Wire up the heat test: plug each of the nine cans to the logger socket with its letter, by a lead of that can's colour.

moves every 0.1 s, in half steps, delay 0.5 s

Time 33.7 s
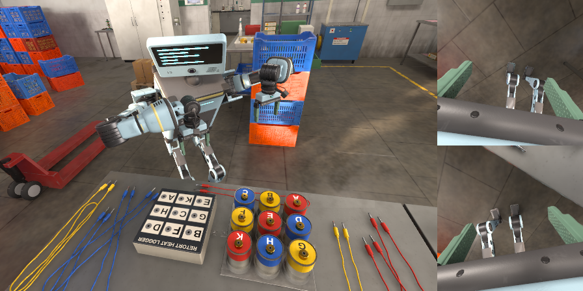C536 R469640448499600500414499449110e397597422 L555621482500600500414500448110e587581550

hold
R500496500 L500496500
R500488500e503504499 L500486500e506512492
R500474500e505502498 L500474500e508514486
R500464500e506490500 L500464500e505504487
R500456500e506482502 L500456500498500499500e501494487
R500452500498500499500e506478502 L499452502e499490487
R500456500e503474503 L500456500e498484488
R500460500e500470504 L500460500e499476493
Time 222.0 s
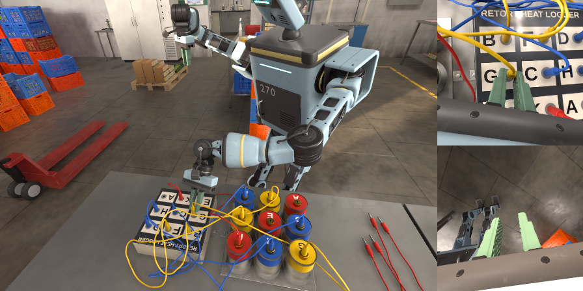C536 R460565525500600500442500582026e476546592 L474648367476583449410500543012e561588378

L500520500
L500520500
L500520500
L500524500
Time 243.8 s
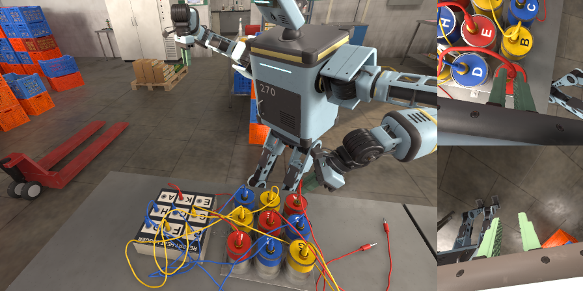C536 R460565525500600500443500582026e476546592 L562625368446584510518500598012e665557373

L503516499
L500514500
L500510500
L500508500
hold
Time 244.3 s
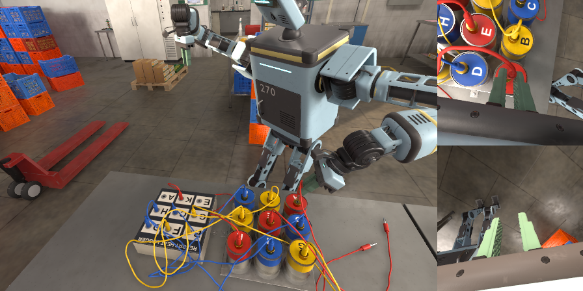C536 R459565525500600500443500582026e476546592 L563627367446583510518500598012e664557373

hold
hold
hold
L499504502
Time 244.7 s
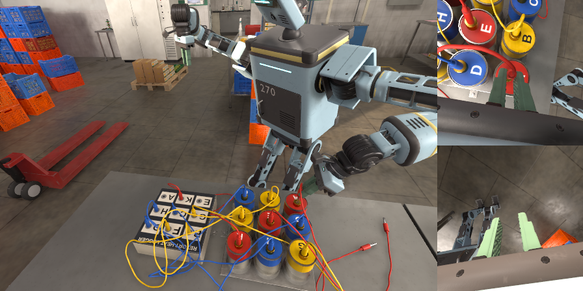C536 R459565525500600500443500582026e476546592 L563629367446583510518500598012e664558373

L499508502
L500512500
L500512500
L499512502
L499514502
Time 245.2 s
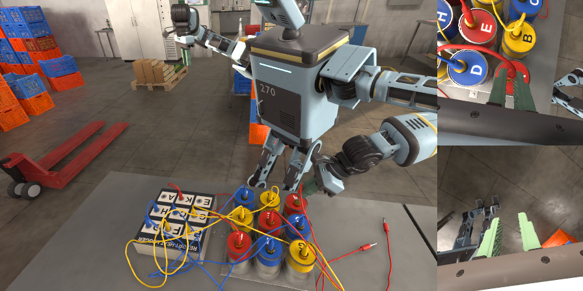C536 R459565525500600500442500582026e476546592 L563629367446584510518500598012e664558373

L499516502
L499516502502500501500
L499514502
L499518502
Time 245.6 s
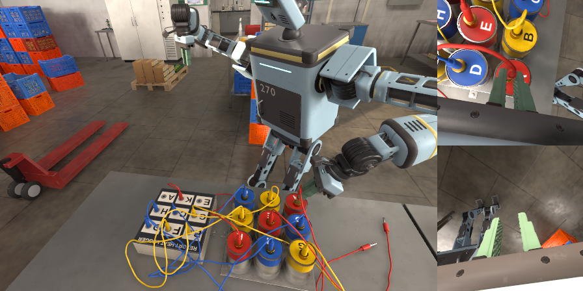C536 R460565525500600500442500582026e476546592 L563631367446583510518500598012e663558373

L500522500
L500524500
L500526500
L500524500
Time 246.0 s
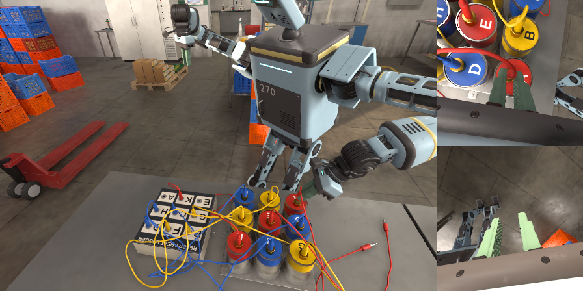C536 R460565525500600500442500582026e476546592 L563633367445583510518500598012e663559372

L500522500
L500522500
L500522500
L500524500
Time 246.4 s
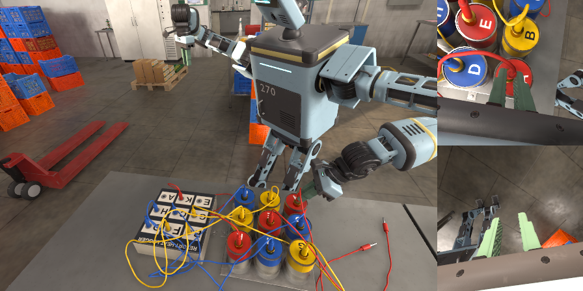C536 R460565525500600500442500582026e476546592 L563635367444583510518500598012e663559372

L502528501
L502532501
hold
L499502497500500500500
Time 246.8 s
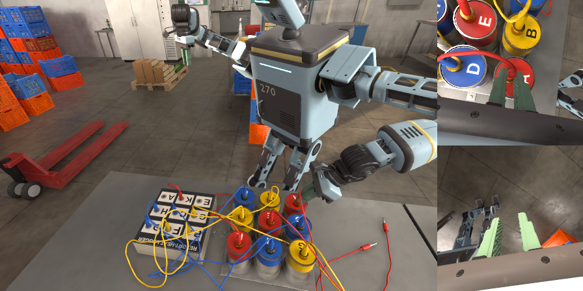C536 R460565525500600500442500582026e476546592 L563636367444582510518500598012e662559372

R498500495
hold
hold
hold
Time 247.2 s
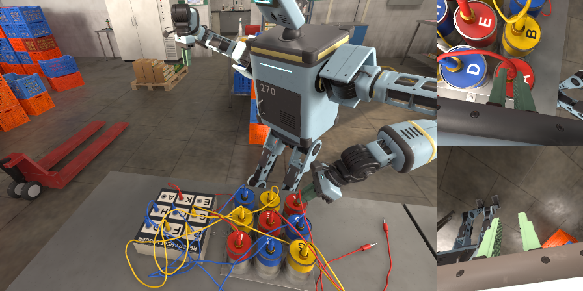C536 R460565525500600500442500582026e476546592 L563636367443581510518501598012e663559372

hold
L499500497500500500514
hold
hold
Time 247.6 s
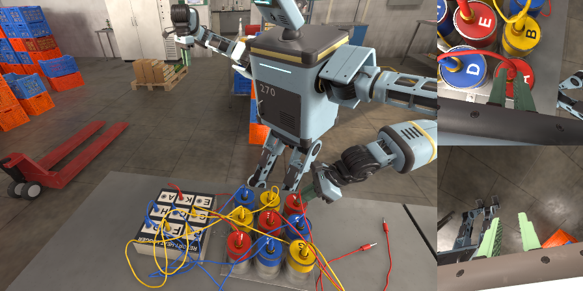C536 R460565525500600500443500582026e476546592 L563636367443581510518501598012e663559372

hold
L504496500
L526472495
L546444488
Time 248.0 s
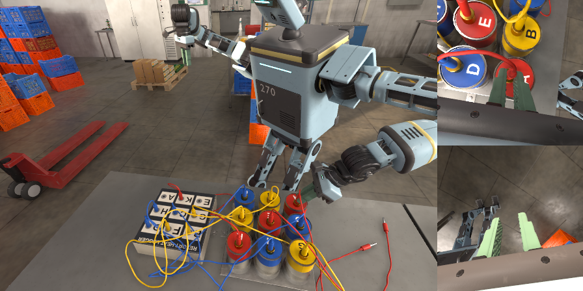C536 R459565525500600500443500582026e476546592 L563636367443581510518500598026e663559372

L546422482
L533416472501500498500
L513436443502500496500
L499466413501498492500
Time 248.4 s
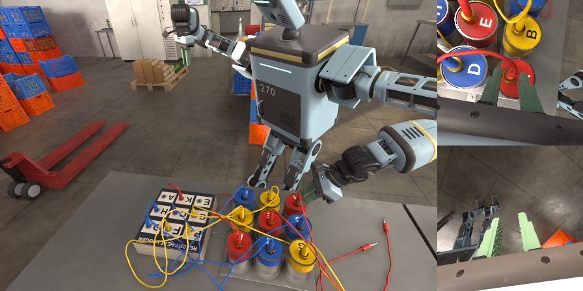C536 R459565525500600500443500582026e476546592 L565634366443582510518501598026e665557374

L502496401498492478500
L513516404494486463500
L532530422492482451500
L545538443495480444500
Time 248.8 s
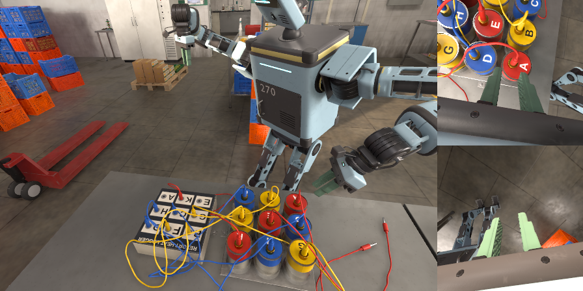C536 R460565525500600500443500582026e476546592 L572617359444582510518501598026e671550380

L556550463496478442500
L566560477496478442500
L573564491500478442500
L575564502503478441500
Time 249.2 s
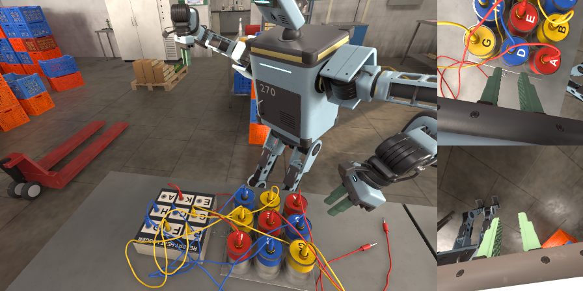C536 R459565525500600500443500582026e476546592 L575619340465593504509499600026e663557372

L573562512505480441500
L570562520506480442500
L570562524510480444500
L567566527512480444500e457546489
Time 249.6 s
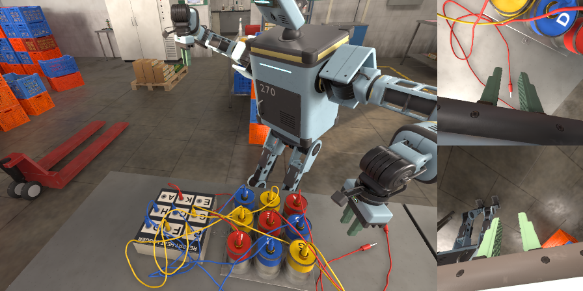C536 R459565525500600500442500582026e476546592 L589630335505600501493499600026e654565366

L553578524510484454500
L536586517507488468500
L521580513506494481500
L508558506
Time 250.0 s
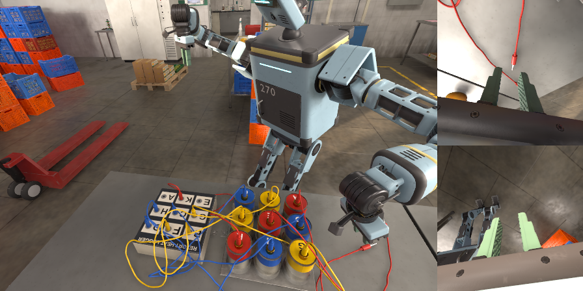C536 R459565525500600500442500582026e476546592 L604643338545589511478500597026e646575363

L502532501500500500500
hold
hold
hold
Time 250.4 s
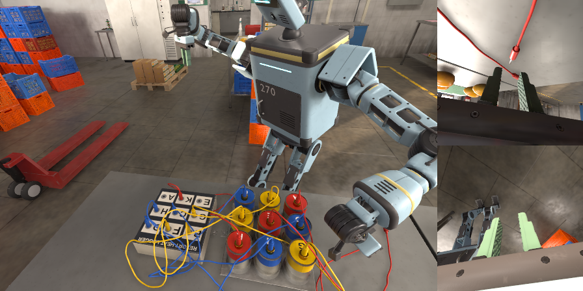C536 R459565525500600500442500582026e476546592 L613660342565573521468500595026e638586362

L508508507500502500496
L518516514500504500500
L523518514500504500500
L519516508
L510514502
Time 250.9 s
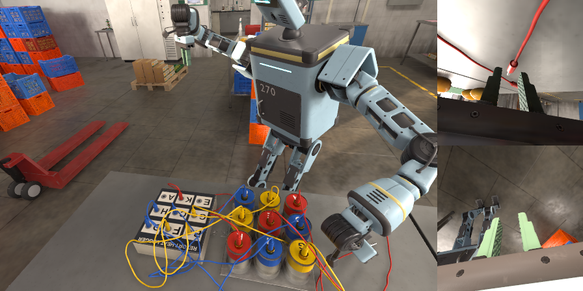C536 R459565525500600500443500582026e476546592 L613664343565573522468500595026e637588362

L502514501
L500512500
L500510500
hold
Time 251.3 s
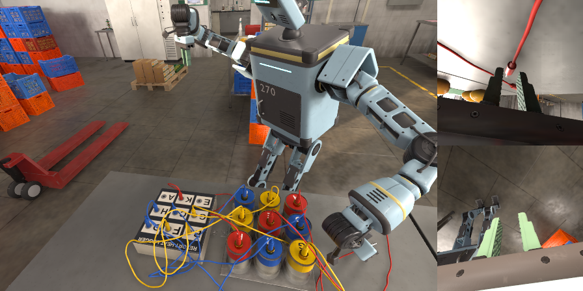C536 R459565525500600500442500582026e476546592 L616667345565573520470500596022e639587363

hold
hold
L500502500501500503478
L500494500
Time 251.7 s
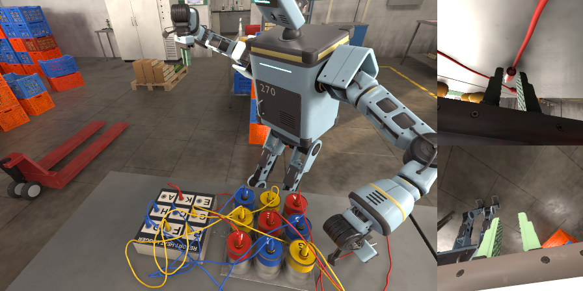C536 R459565525500600500443500582026e476546592 L617670345565573520470500596022e638589363

L499462502
L495426502499500502500
L481406505497498507500
L466404510497494514500
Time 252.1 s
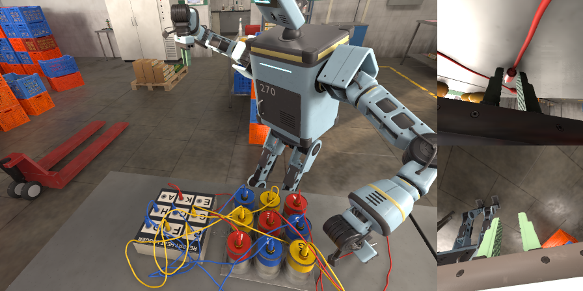C536 R459565525500600500443500582026e476546592 L617670345565573520470500596013e638588363

L448410516493490523500
L433418520490488529500
L424424523489488532500
L419426523489486532500
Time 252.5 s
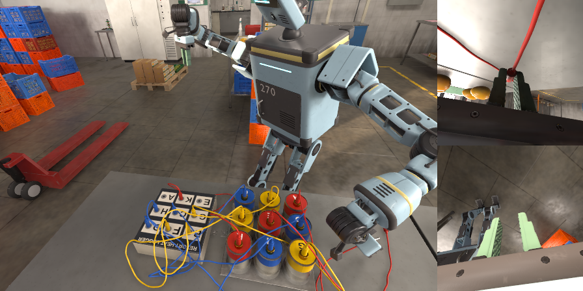C536 R459565525500600500443500582026e476546592 L615657346563575520470500595012e643582363

L420426521486486533500
L420426521486486533500
L420426521485488533500
L417428522485488533500
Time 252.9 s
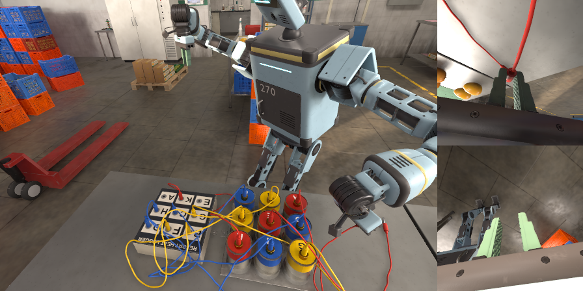C536 R459565525500600500443500582026e476546592 L602639349545587518463500593012e648573363

L413432523482486534500
L407440522479484537500
L400454524475484540500e470502488
L392466525474484541500e460510486
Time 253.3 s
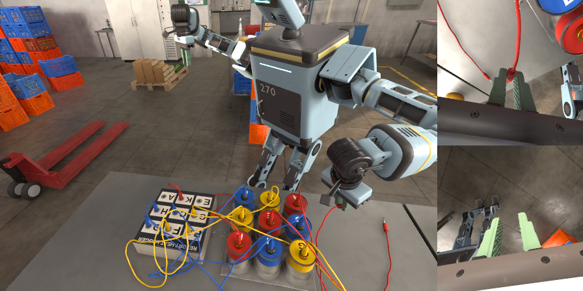C536 R459565525500600500443500582026e476546592 L584623354521597511454500589012e648570363

L390478526473482541500
L388486525468480541500
L388490525466482540500
L389490524467482538500
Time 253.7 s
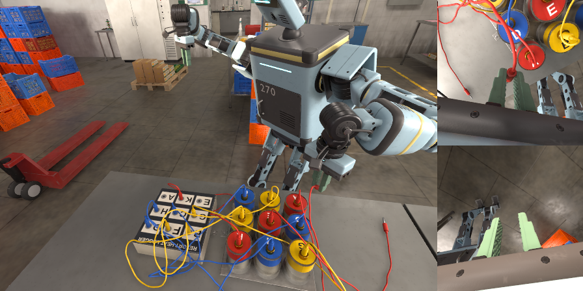C536 R459565525500600500442499582026e476546592 L564610359494600496444500583012e642570361

L391492524468482537500
L392494527469484533500
L393500530474488526500
L396506531482492517500
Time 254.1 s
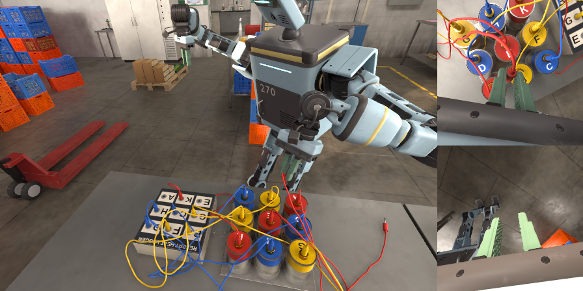C536 R459565525500600500443499582026e476546592 L540606364468590471433500575012e628577358

L398518532490496509500e395522528
L403530532
L405540532
L409550532
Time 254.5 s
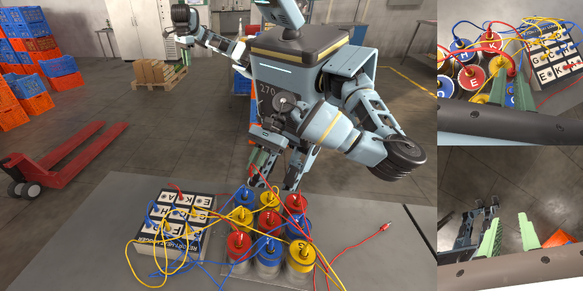C536 R459565525500600500443499582026e476546592 L516605370453572449425499567012e604588359

L414558530
L422570526e443522544
L445586518500500500500e466528536
L470594509e489536528
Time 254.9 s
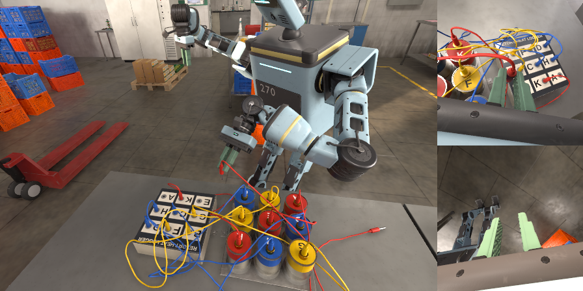C536 R459565525500600500442499582026e476546592 L495611377451567444424499565012e583593366

L490586503e503536519
L498562499e506524511
L501534498
hold
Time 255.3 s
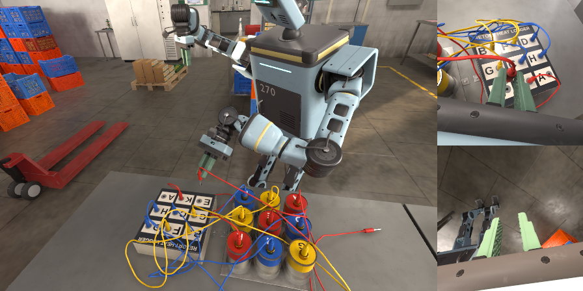C536 R459565525500600500443500582026e476546592 L478625383451567444424499565012e571598375

L500502500
hold
hold
hold
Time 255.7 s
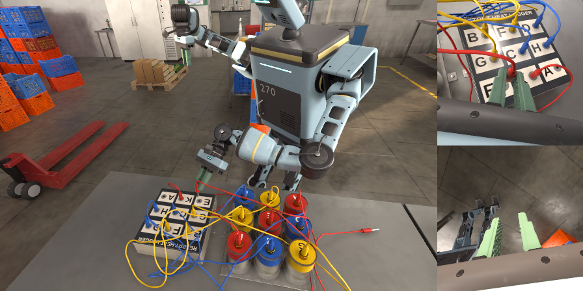C536 R459565525500600500442500582026e476546592 L477639383451567444424499565012e572604378

L500504500
L500516500499500497500
L502522501
L500518500
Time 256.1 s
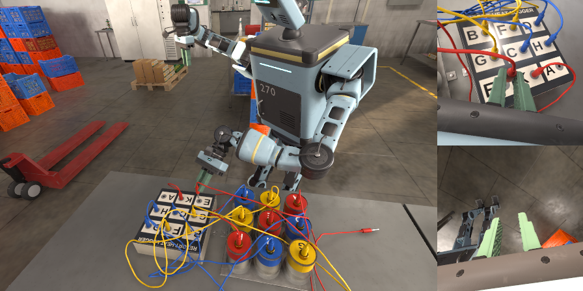C536 R459565525500600500443500582026e476546592 L477639383451567444424499565012e572604378

L500514500
L500512500
L502508501
hold
L500502500
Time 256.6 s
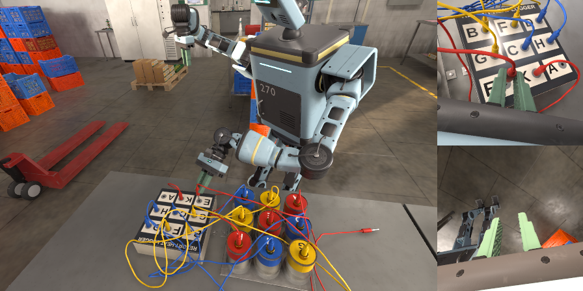C536 R459565525500600500443500582026e476546592 L477642383452568444424500565012e572605379

hold
hold
hold
L500502500
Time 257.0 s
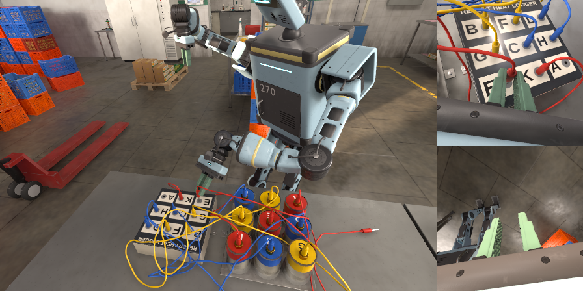C536 R459565525500600500443500582026e476546592 L477644383452568444424500565012e572606380

L500506500
L500510500
L500512500
L500512500
L500512500
L500514500
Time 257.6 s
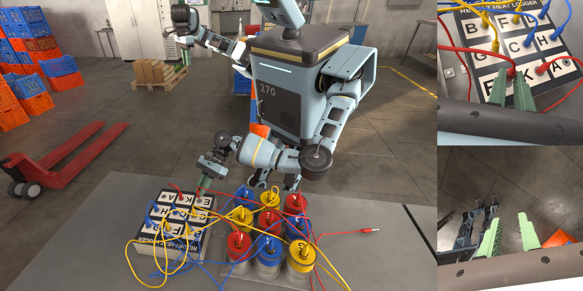C536 R459565525500600500443500582026e476546592 L477645383452568444424500565012e572606380

L500516500
L500516500
L500516500
L500520500
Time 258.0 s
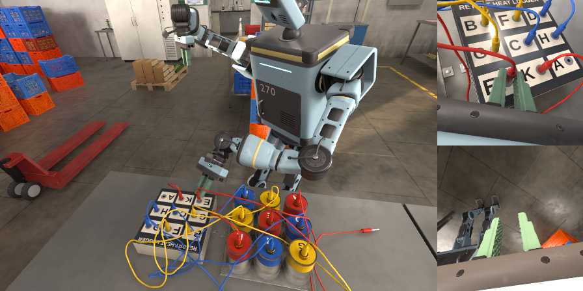C536 R460565525500600500442500582026e476546592 L477647383452567444424500565012e572607380

L500522500
L500522500
L498520499
L498518499
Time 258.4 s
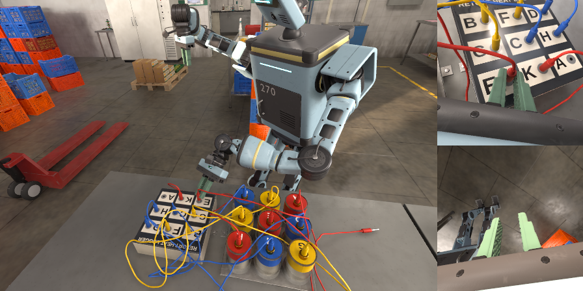C536 R460565525500600500442500582026e476546592 L477649383452567443424500565012e573608381

L501520498
L501524498
L501528498
L501532498
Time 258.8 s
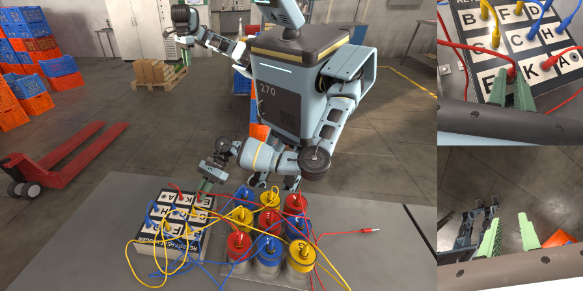C536 R460565525500600500442500582026e476546592 L477651383452567443424500565012e573609382

L501536498
hold
hold
L501526498
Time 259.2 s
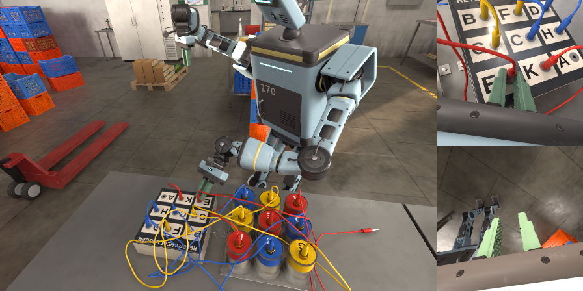C536 R460565525500600500442500582026e476546592 L477651383451566443424500565012e573609382

L501516498
L501514498
L501512498504500495513
hold
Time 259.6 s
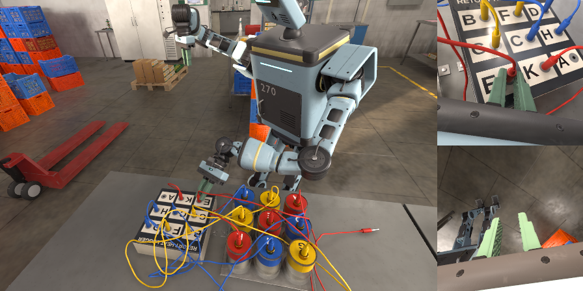C536 R460565525500600500442500582026e476546592 L477651383451565442424500565012e573610382

hold
hold
L503496503
L516472519
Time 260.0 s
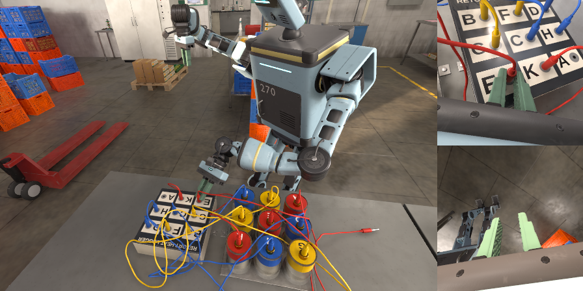C536 R459565525500600500443500582026e476546592 L477652383452566443424501565021e573610382

L528442531
L532416533e501476481
L528404522e496466477
L528402496e505462472
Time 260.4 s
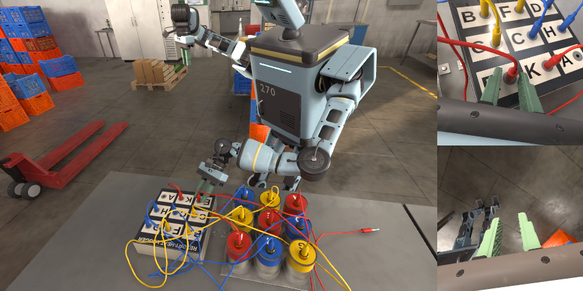C536 R459565525500600500443500582026e476546592 L477652383452567443424501565025e573610382

L534408471e519462464
L550424447e544464455
L564446433e568470450
L573460428e585472451
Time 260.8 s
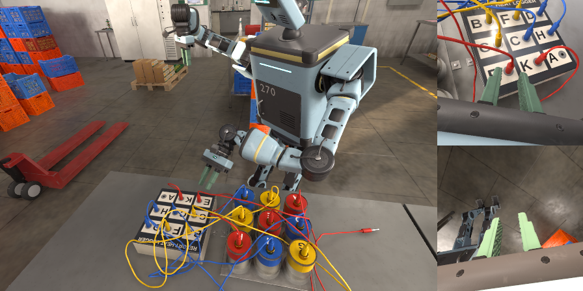C536 R460565525500600500443500582026e476546592 L483636389452567444424500565025e573605378

L579474429e594474454
L583484430503502499500
L587492434507504494500
L593496441514508486500
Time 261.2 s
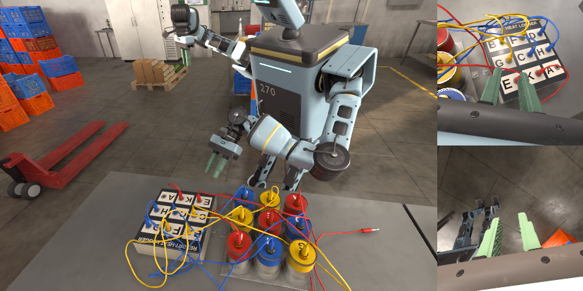C536 R459565525500600500442500582026e476546592 L493619380452567444424500565025e582598369

L597504449522514479500
L600506457527518470500
L606506463531522465500
L609502471533524462500
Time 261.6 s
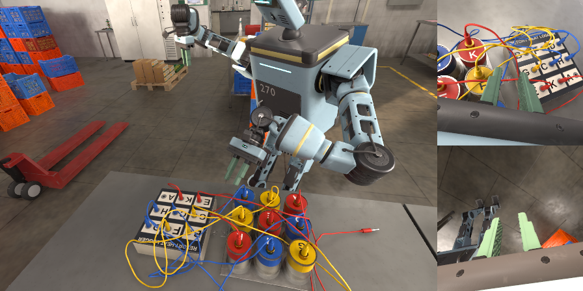C536 R459565525500600500442500582026e476546592 L511614365452569446425500566025e605592360

L613502477534524460500
L617502483533524457500
L619506488530524454500
L619514495527524455500
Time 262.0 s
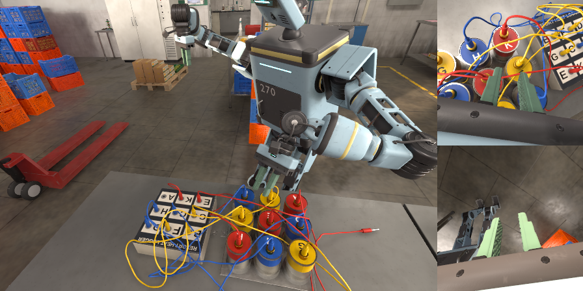C536 R459565525500600500443500582026e476546592 L533615355462586466434501575025e628581358

L617526498524524456500
L610544502520522456500
L599562506517520459500
L595570511516520461500
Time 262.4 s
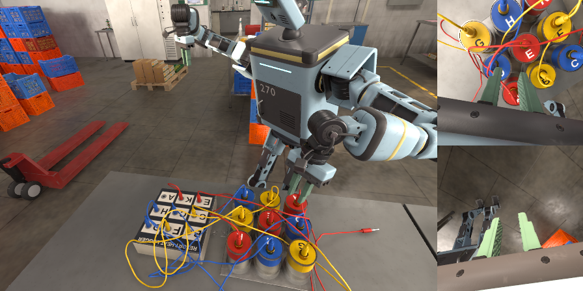C536 R459565525500600500443500582026e476546592 L559615351488599493449500586025e641572361

L595568511513520462500
L596566513511518461500
L597564516510518461500
L594564519509520463500
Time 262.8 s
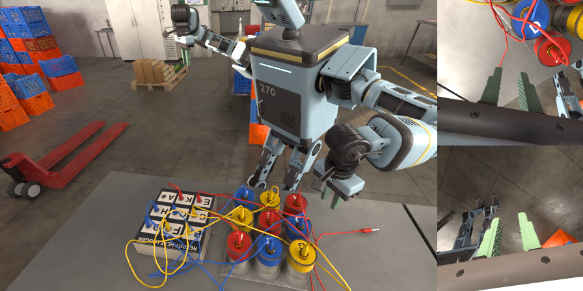C536 R459565525500600500443500582026e476546592 L582624351518598508463499593025e647570363

L589566521507520462500
L577574518505516467500
L560582516504512476500
R500500500 L537576511502508486500e482530497
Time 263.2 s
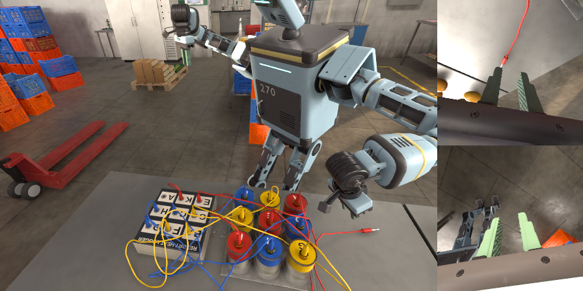C536 R459565525500600500443500582026e476546592 L603638354546588513476498597025e650571364

L515560506500504494500
L502532501
hold
hold
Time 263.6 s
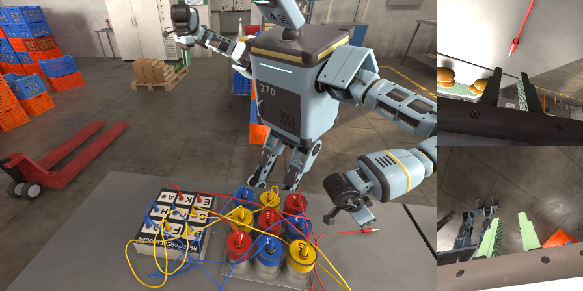C536 R459565525500600500442500582026e476546592 L620654359567573510488498599025e649577365

hold
L507516503498502504497
L516532504496504505500
L520530504497502503500
